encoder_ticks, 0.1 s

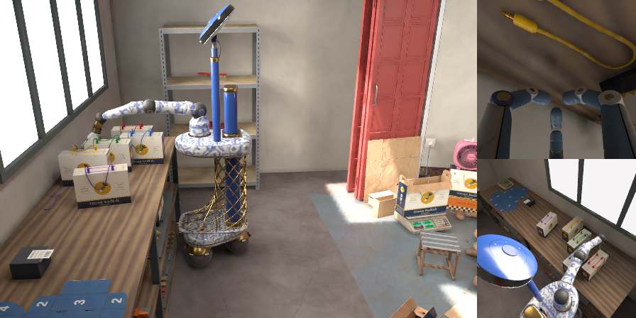R joints -23 74 -39 42 58 52 -114, 788 174 63, 38 23 -89, -24 96 15, 20, tips 0 -18 132, 16 9 133, -16 9 132. Torso joints 572. Base. Camera -55 2855 1039, -5 -93 -36, -100 6 -1
1786,2892,1605,2523,2710,2640,749,20,0,-18,132,16,9,133,-16,9,132,572,0,0,2048

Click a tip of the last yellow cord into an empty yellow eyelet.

1803,2889,1616,2514,2661,2684,600,20,0,-18,132,15,9,133,-16,10,133,572,0,0,2048
